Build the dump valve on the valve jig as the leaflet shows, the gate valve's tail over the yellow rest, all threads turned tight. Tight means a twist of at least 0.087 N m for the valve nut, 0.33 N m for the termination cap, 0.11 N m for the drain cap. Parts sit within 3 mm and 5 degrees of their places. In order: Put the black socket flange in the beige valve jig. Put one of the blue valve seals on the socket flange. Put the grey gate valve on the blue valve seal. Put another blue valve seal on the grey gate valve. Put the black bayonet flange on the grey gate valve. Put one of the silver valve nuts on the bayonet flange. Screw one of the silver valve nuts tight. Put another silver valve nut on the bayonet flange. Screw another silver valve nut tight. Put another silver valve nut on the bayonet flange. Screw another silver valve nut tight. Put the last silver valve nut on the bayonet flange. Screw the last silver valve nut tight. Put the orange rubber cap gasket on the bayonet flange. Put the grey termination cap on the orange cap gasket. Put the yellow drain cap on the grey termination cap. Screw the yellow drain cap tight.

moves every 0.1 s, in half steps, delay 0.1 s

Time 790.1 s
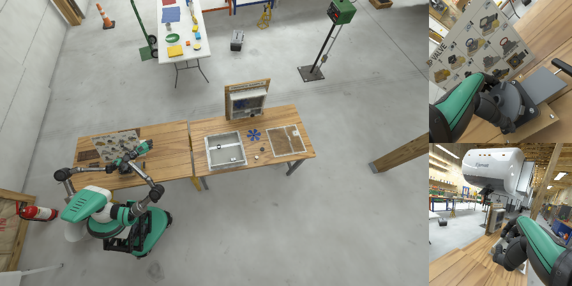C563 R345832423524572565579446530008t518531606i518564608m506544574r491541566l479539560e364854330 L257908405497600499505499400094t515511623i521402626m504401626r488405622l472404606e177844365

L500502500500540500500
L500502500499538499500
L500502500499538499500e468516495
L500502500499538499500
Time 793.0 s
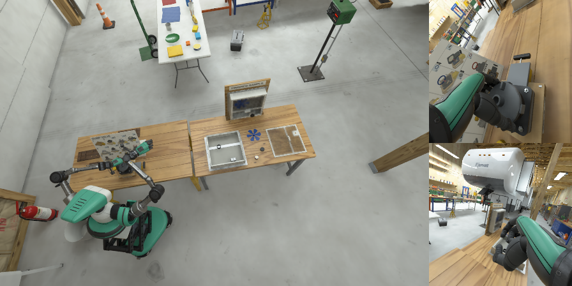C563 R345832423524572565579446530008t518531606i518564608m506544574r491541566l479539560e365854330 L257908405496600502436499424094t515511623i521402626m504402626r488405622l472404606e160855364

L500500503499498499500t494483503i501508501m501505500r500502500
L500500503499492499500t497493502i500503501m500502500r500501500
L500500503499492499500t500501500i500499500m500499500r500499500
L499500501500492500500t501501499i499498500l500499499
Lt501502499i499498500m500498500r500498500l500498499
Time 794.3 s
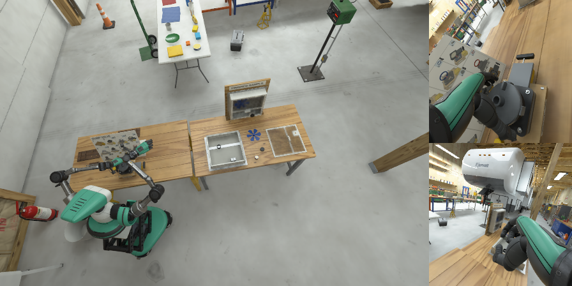C563 R345832423524572565579446530008t518531606i518564608m506544574r491541566l479539560e364854330 L257908405497600501441499419096t515522617i521385619m504385620r488385617l472390598e161854364

L500494500t499501499l500497498
L500486500
L500474500
L500464500r500499500
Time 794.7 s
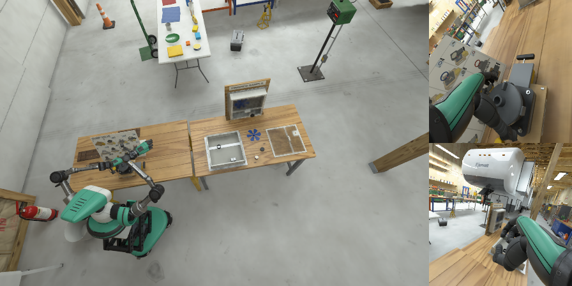C563 R345832423524572565579446530008t518531606i518564608m506544574r491541566l479539560e364854330 L257907405497600501441499419096t515523617i521384618m504383619r488383615l472387596e161854364

L500460500e503484492
L500462500
L500470500
L501480499
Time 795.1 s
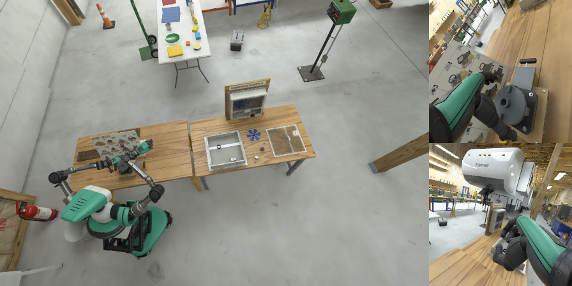C563 R345832423524572565579446530008t518531606i518564608m506544574r491541566l479539560e364854330 L257899405497600501441499419096t515523617i521384618m504383619r488382615l472387596e161851362

hold
hold
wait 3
L497500500
hold
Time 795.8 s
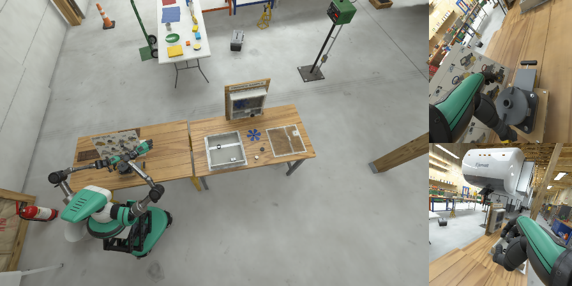C563 R345832423524572565579446530008t518531606i518564608m506544574r491541566l479539560e364854330 L257897405497600501441499419096t515523617i521384618m504383619r488382615l472387596e161850362

hold
hold
Lm500501500
Lt500498502i499503502m500517502r500509503l499500500
Lt501494504i496507504m500553491r500543501l501521510
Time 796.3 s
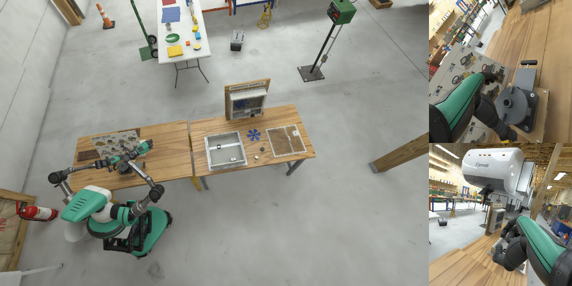C563 R345832423524572565579446530008t518531606i518564608m506544574r491541566l479539560e364854330 L257897405497600501441499419096t515523617i521384618m504387620r488384616l472387596e161851362

Lt501490506i495509506m501567467r501568481l504555505
Lt500490505i496508504m502551458r502565457l507571478
Lt499494503m502523468r501536455l505551456
Lm501506486r501512472l502521460
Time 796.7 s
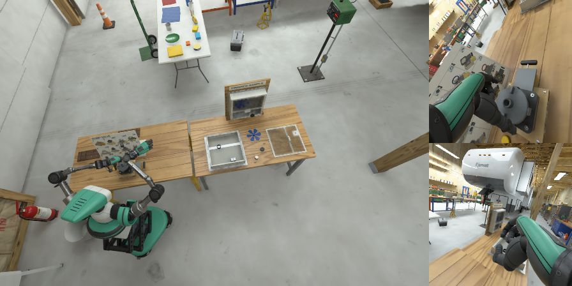C563 R345832423524572565579446530008t518531606i518564608m506544574r491541566l479539560e364854330 L257897405497600501441499419076t516514623i516393623m505453585r489456589l477453592e161851362

Lm500502493r501502490l500501481
Lm500501495l501500496
Lr500499495l501500497
hold
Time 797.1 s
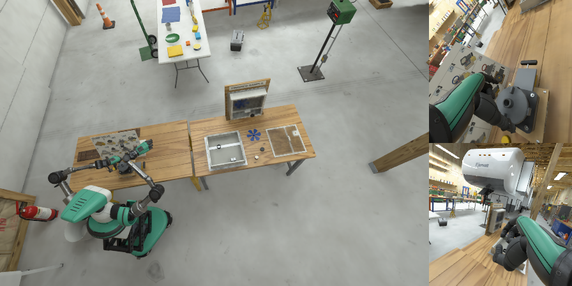C563 R345832423524572565579446530008t518531606i518564608m506544574r491541566l479539560e364854330 L257897405497600501441499419072t515512623i516394623m506456575r490461571l479461562e161851362

Lr500500498l500500498
L500498500t500493501i499509502r500500499
L494486500500496500500t500487501i499515502r500500499
L484470501500492500500t500485500i499517497
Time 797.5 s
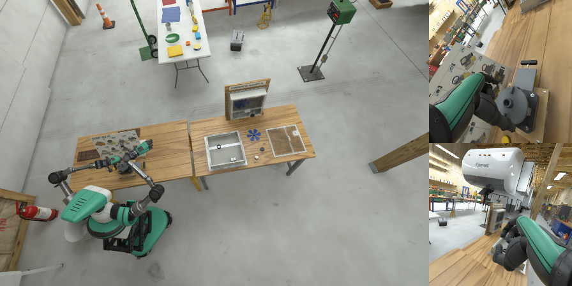C563 R345832423524572565579446530008t518531606i518564608m506544574r491541566l479539560e364854330 L257897405497600501441499419066t515508624i515399625m506456574r490460567l479461560e161851362

L467450501500480500500t500487495i500513492
L452436502500464500500t500488488i501511485e485474470
L439434503500446500500t500488484i501509486e484466463
L432442501500432500500t500494490i500504493e492468469
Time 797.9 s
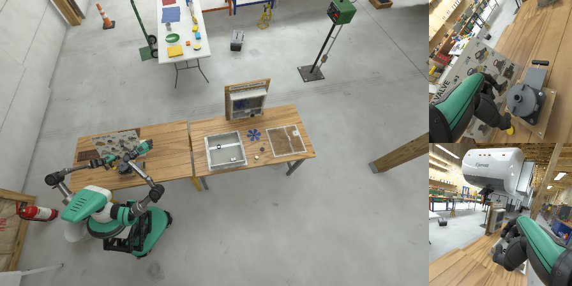C563 R345832423524572565579446530008t518531606i518564608m506544574r491541566l479539560e364854330 L249886406497600500457499410037t515490617i515419614m506456574r490460566l479461560e159848358

L431466503500422500500t500495493i500502496e498484486
L433494503501416499500t500497499i500502500m500500499r500500499l500500499
L438524504501414501500t500499498i500501498m500501500r500500499
L442546503501416501500t500498500i500502500
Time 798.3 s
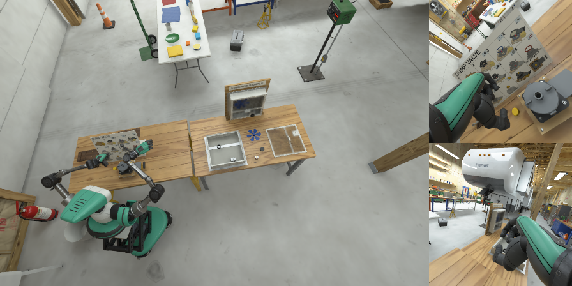C563 R345832423524572565579446530008t518531606i518564608m506544574r491541566l479539560e365854330 L234882406500600499520499402028t516483608i516423608m506456574r490460566l478461559e158843354

L446574501501422501500t501495499i501505498m500500497r500499498l501499498
L449598499501428501500t500500499i500500499m500499500r500500501l500500501e514508517
L456616500501440501500i500498500r500500501e514516523
L465624501501454501500m500500502e512528530
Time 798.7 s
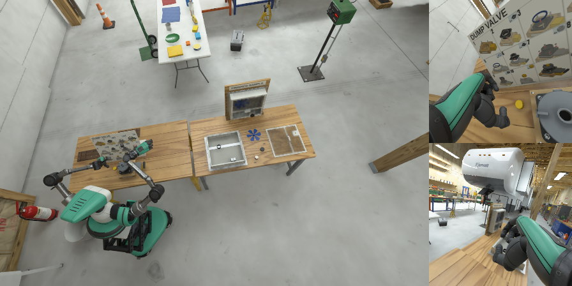C563 R345832423524572565579446530008t518531606i518564608m506544574r491541566l479539560e365854330 L224901407501600500565499424027t516482607i516424607m506456573r490460566l478461559e160845357

L475620499501468501500e508534531
L482606498501480501500e511532529
L487576498500490500500l501500500
L493548498500496500500
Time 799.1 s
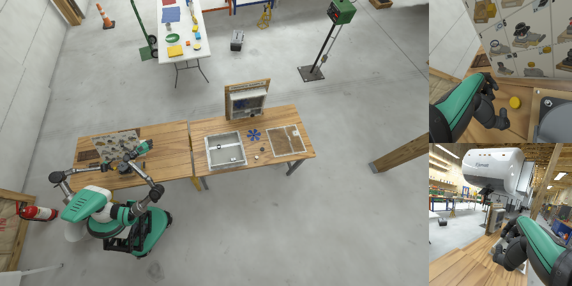C563 R345832423524572565579446530008t518531606i518564608m506544574r491541566l479539560e364854330 L220923407500600500577500436029t516483607i516422608m506456574r490460566l478461560e162852363

L496522498
hold
hold
hold
L503498500500508500500
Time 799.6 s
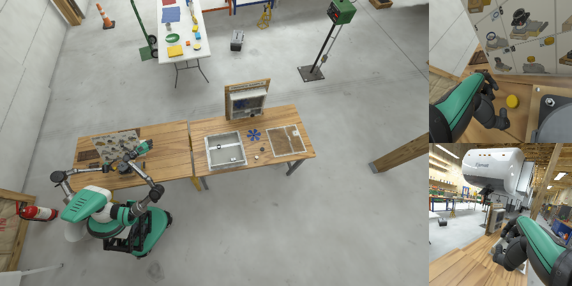C563 R345832423524572565579446530008t518531606i518564608m506544574r491541566l479539560e364854330 L219926407500600500577500437029t516483607i516422608m506456574r490460566l479461560e162853364

L504498502500520500500
L504498504500538500500
L506498506500554500500e464504476
L506498506499568499500e451510466
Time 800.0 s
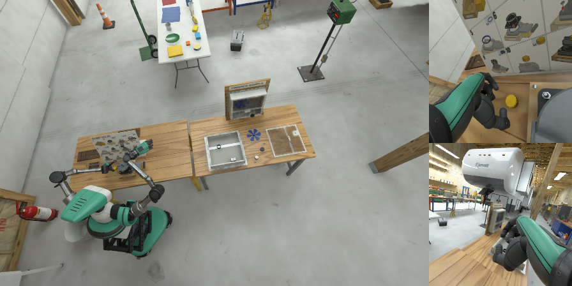C563 R345832423524572565579446530008t518531606i518564608m506544574r491541566l479539560e365854330 L220926407500600500564500423029t516483607i516422608m506456574r490460566l479461560e157854361

L507498504499576499500e440520460
L506500503499574499500e443526460
L506498503500564500500
L504500502501546499500e461534476
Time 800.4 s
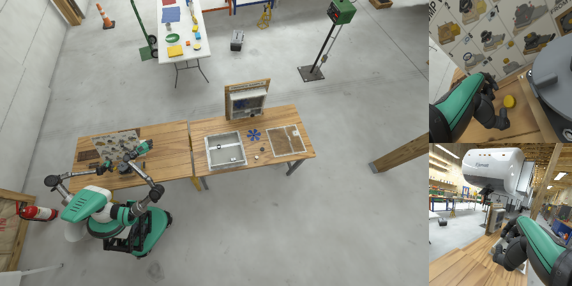C563 R345832423524572565579446530008t518531606i518564608m506544574r491541566l479539560e364854330 L221926408500600499523499403029t516483607i516422608m506456574r490460566l479461560e148857355

L503500503501530499500e471536487
hold
L500498500500504500500
hold
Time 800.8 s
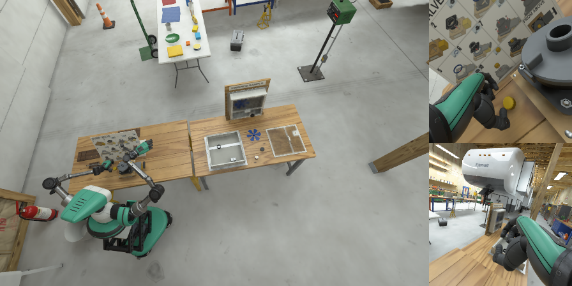C563 R345832423524572565579446530008t518531606i518564608m506544574r491541566l479539560e365854330 L221926409499600500499500400029t516483607i516422608m506456574r490460566l479461560e143862352

hold
L500506500499500499500
L499514499
L499524499
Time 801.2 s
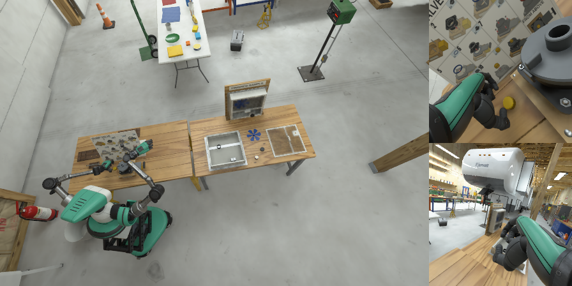C563 R345832423524572565579446530008t518531606i518564608m506544574r491541566l479539560e365854330 L222926409500600500499500400029t516483607i516422608m506456574r490460566l479461560e143862352

L499532499
L497534500
L499532499501500499500
L499524499
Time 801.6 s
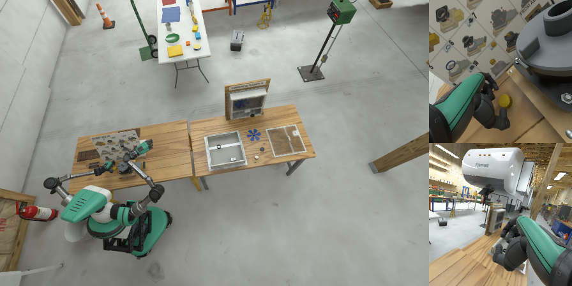C563 R345832423524572565579446530008t518531606i518564608m506544574r491541566l479539560e364854330 L221932409500600499498499400029t516483607i516422608m506456574r490460566l479461560e143865353

L499516499
hold
hold
hold
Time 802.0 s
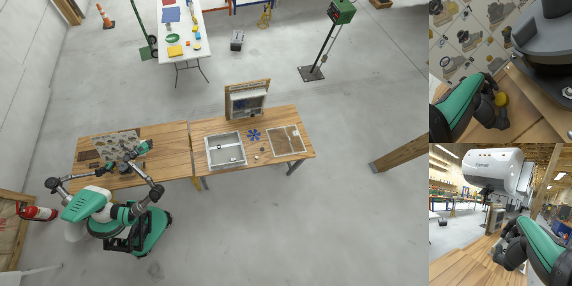C563 R345832423524572565579446530008t518531606i518564608m506544574r491541566l479539560e364854330 L221936409500600500498500400029t516483607i516422608m506456574r490460566l479461560e142866354

Lt501495500i501506500
Lt502489500i501511500
Lt502489500i501512500
Lt501491500i500505500
Lt499502500i500501499
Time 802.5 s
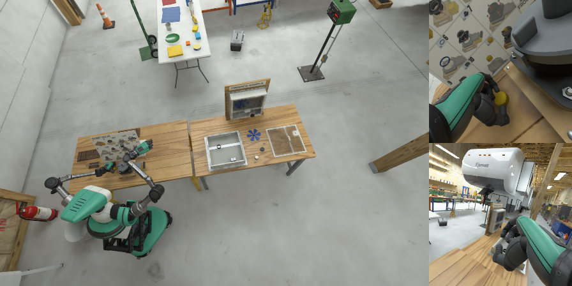C563 R345832423524572565579446530008t518531606i518564608m506544574r491541566l479539560e364854330 L221936409500600500499500400017t517476607i517431608m506456574r490460566l479461560e142866354

Lt499501498i501504497m500500498r500500498l500500498
Lt500498497i502509496m500500497r500500497
Lt500495498m500500497l501500497
Lt501491498i501508498m500500497r500500497l501499497
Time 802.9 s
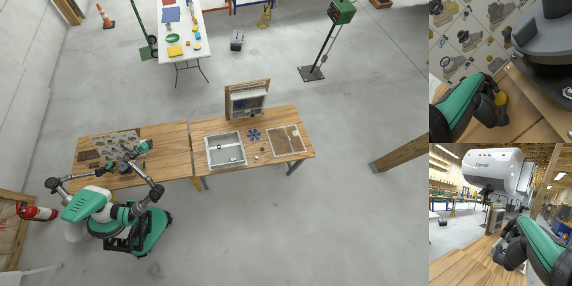C563 R345832423524572565579446530008t518531606i518564608m506544574r491541566l479539560e364854330 L221936409500600500499500400018t516477606i517432607m506456573r490460565l479461558e142866354

Li501509498m500500497r500500497
Lm500500497l500500498
Lt501492497m500500497r500500497l500500498
Lm500500497l500500498
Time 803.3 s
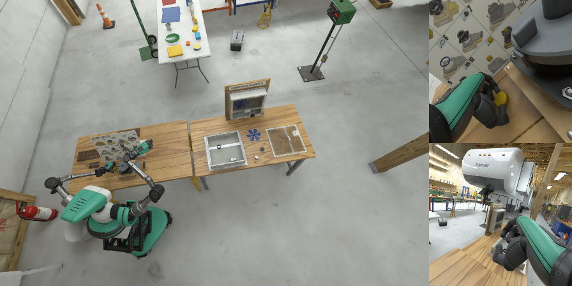C563 R345832423524572565579446530008t518531606i518564608m506544574r491541566l479539560e364854330 L221936409500600500499500400016t516476607i517432608m506456569r490460561l479460555e142866354

L500496500
L501486499i502510496m500500497r500499497l500499498
L503466500
L504440499500498500500
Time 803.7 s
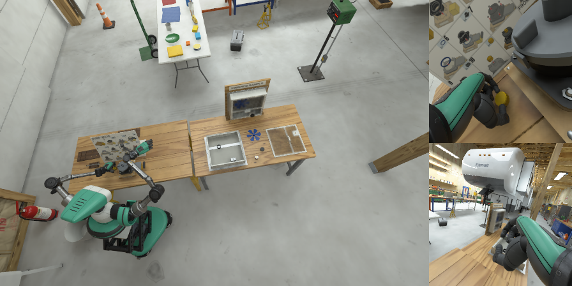C563 R345832423524572565579446530008t518531606i518564608m506544574r491541566l479539560e364854330 L221935409500600500499500400016t517476607i517432608m506456566r490460559l479460553e142866353

L508412500500492500500m500499498r500499499l500499499e504464490
L513388499500486500500e520450495
L521374499499480501500e535438502
L531370498499470501500r499499499e551430510
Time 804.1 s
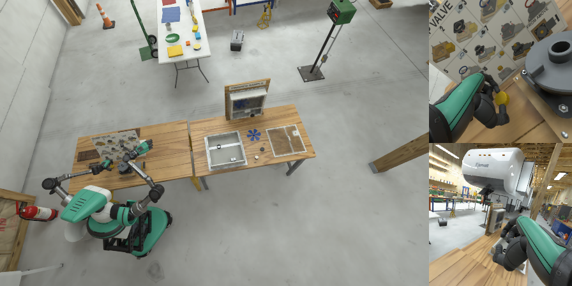C563 R345832423525572565579446530008t518531606i518564608m506544574r491541566l479539560e364854330 L223918409501600500504500400017t517476607i518432608m506455563r490459557l478459552e144860352

L541376497500456500500e573424519
L554386496500442500500e597418524
L565408493500432500500e618422526
L572434492501424501500e634434525
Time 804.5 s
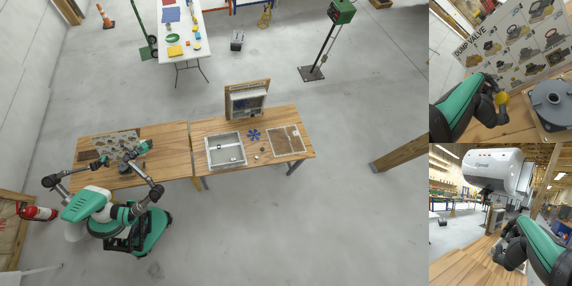C563 R345832423525572565579446530008t518531606i518564608m506544574r491541566l479539560e364854330 L232890408502600500539499408017t517476607i518432608m506455563r490458556l478458551e164840356

L575470492501422501500e638456526
L575504492501424501500e635478526
L567536492501432501500
L557554493500446500500
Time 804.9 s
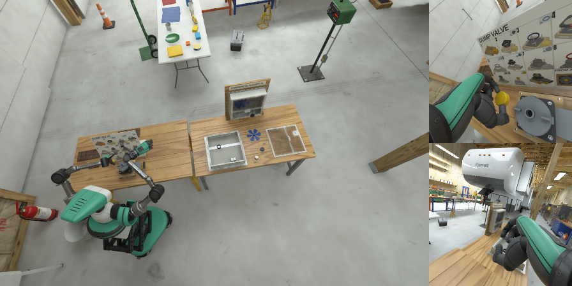C563 R345832423525572565579446530008t518531606i518564608m506544574r491541566l479539560e364854330 L246885406501600501577499437017t517476607i518432608m506455563r490458556l478458551e185834360

L540556495501462499500
L523546498501480499500
L510528499500492500500
L504512499
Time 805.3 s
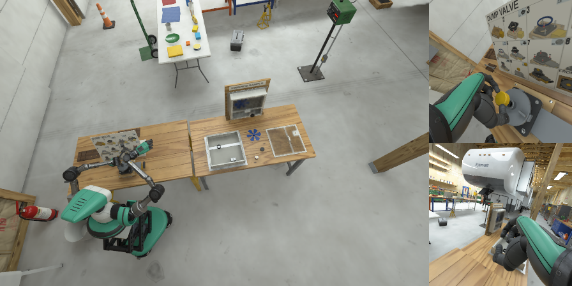C563 R345832423524572565579446530008t518531606i518564608m506544574r491541566l479539560e364854330 L255896405501600501593499462017t517476607i518432608m506455563r490458556l478458551e200838365

hold
hold
hold
L499500499501500499500
L499502499
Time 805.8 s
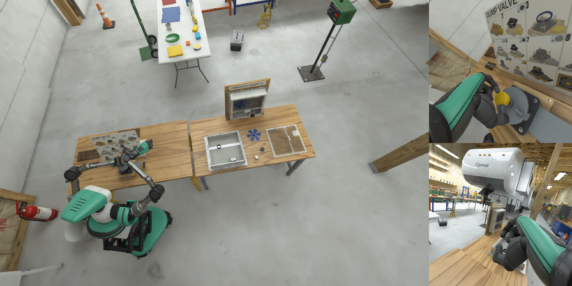C563 R345832423524572565579446530008t518531606i518564608m506544574r491541566l479539560e364854330 L256897405501600501593499463017t517476607i518432608m506455563r490458556l478458551e201839365

L500506497
L500508497500500497500
L500510497
L500510497
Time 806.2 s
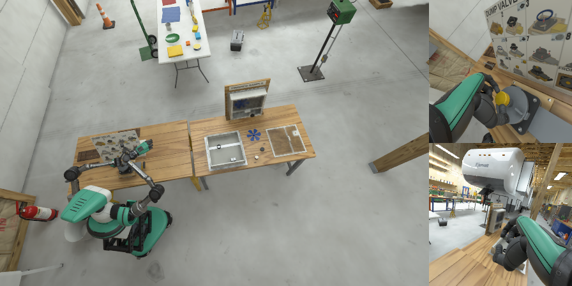C563 R345832423524572565579446530008t518531606i518564608m506544574r491541566l479539560e364854330 L256899404502600501593498463017t517476607i518432608m506455563r490458556l478458551e200839365

L500512497
L499512499
L500512500
L500510500
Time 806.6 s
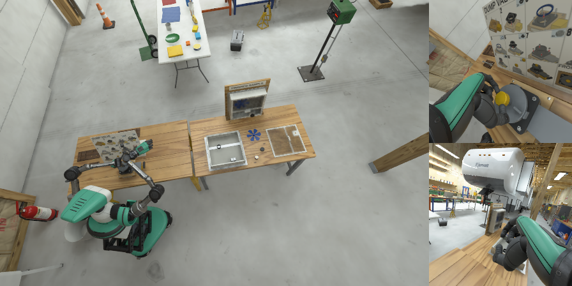C563 R345832423524572565579446530008t518531606i518564608m506544574r491541566l479539560e364854330 L256902404503600502593498463017t517476607i518432608m506455563r490458556l478458551e200840366

L500510500e501498499
L500508500t501493498r500499500
L500506500
L499508499
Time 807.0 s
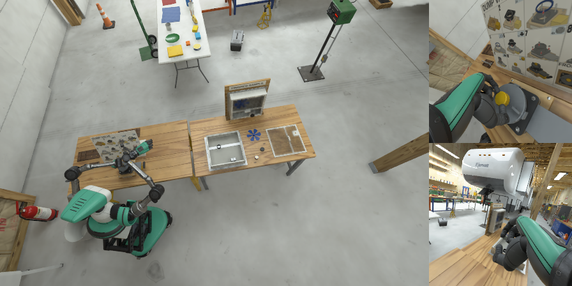C563 R345832423524572565579446530008t518531606i518564608m506544574r491541566l479539560e364854330 L256903404503600502593498463017t517476607i518432608m506455563r490458556l478458551e200840366

L499508499
L500506500
L500508500500502500500
L500500500500500500500
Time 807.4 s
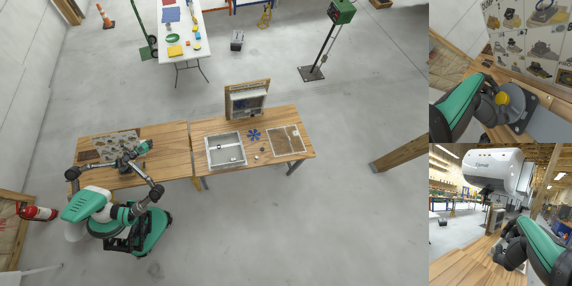C563 R345832423524572565579446530008t518531606i518564608m506544574r491541566l479539560e365854330 L256904404503600502593498463017t517476607i518432608m506455563r490457556l478458551e200841367

hold
hold
hold
hold
hold
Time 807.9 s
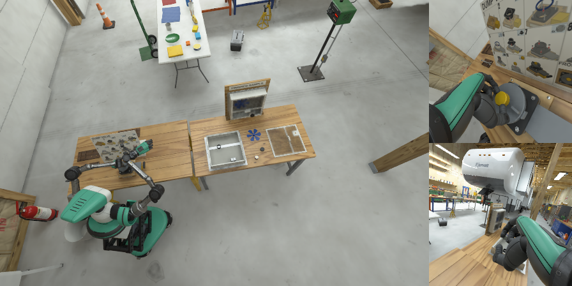C563 R345832423524572565579446530008t518531606i518564608m506544574r491541566l479539560e365854330 L256904404503600502593498463017t517476607i518432608m506455563r490457556l478458551e200841367

L499500501500544500500
L497500503499588499500
L497500503499610499500t502494498i501509496e413496489
L498502504499610499500
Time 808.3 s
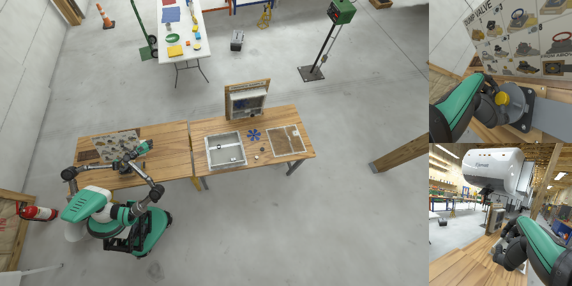C563 R345832423524572565579446530008t518531606i518564608m506544574r491541566l479539560e365854330 L256904404504600500571497430017t517476607i518433608m506455563r490457556l478458551e193840366

L501502504499610499500e401518489
L501502504499608499500t500494498i501508497
L503504503499608499500
L503504503499610499500e414554491
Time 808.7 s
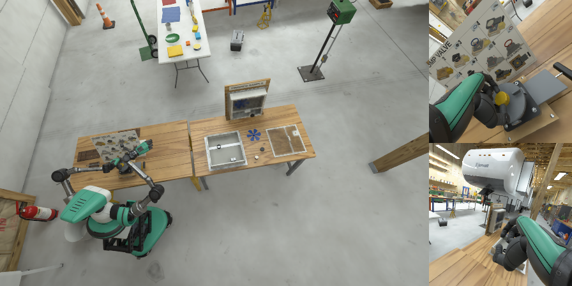C563 R345832423524572565579446530008t518531606i518564608m506544574r491541566l479539560e365854330 L256904405503600497501497400017t518476607i517433608m506455563r490457556l478458551e173844364

L504504502499610499500
L506504503499610499500
L507504502499608499500
L506504500499606499500e490554518
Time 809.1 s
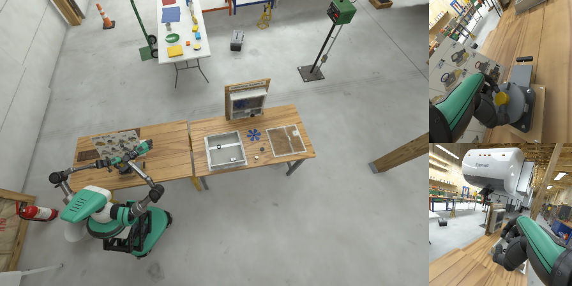C563 R345832423524572565579446530008t518531606i518564608m506544574r491541566l479539560e365854330 L256904405500600497430498429017t518476607i517433608m506455563r490457556l478458551e158856363

L507504499496606498500
L507504499496608498500
L507502499496610498500e550544544
L509502497497612500500
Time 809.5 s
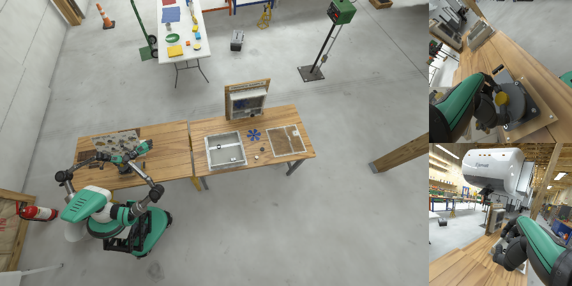C563 R345832423525572565579446530008t518531606i518564608m506544574r491541566l479539560e365854330 L256904406498600498400497497017t518477607i517433608m506455563r490457556l478458551e159867369

L507502496497612500500
L507502496496610498500e597514541
L506500494496610501500e601506531
L504500493496610501500e606502524
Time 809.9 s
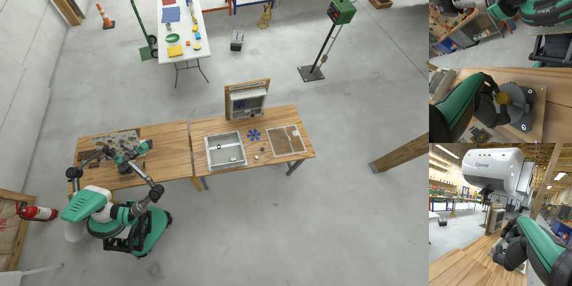C563 R345832423525572565579446530008t518531606i518564608m506544574r491541566l479539560e364854330 L257904405497600501434497575017t519476607i517433608m506455563r490457556l478458551e180872379

L503500494496602501500e597500515
L503500494497590503500e581488503
L502498496500574503500e564462495
L502498496499544501500t498494498
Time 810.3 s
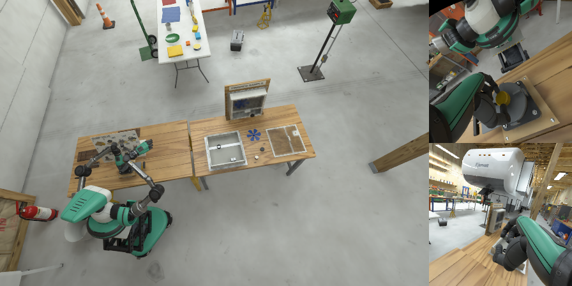C563 R345832423525572565579446530008t518531606i518564608m506544574r491541566l479539560e364854330 L257905405498600502487497599017t519476607i517433608m506455563r490457556l478458551e193872381

L501498499
hold
hold
L500500500500500500500
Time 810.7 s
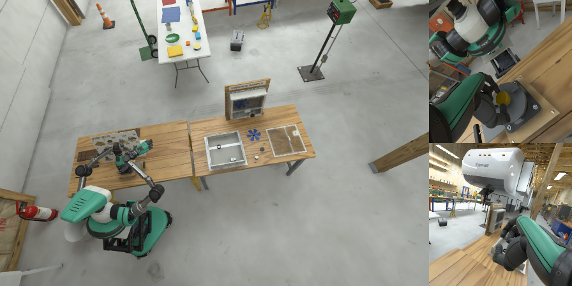C563 R345832423525572565579446530008t518531606i518564608m506544574r491541566l479539560e365854330 L257905405499600502500498600017t519476607i517433608m506455563r490457556l478458551e197868380

hold
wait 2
L500500500500500500500
hold
hold
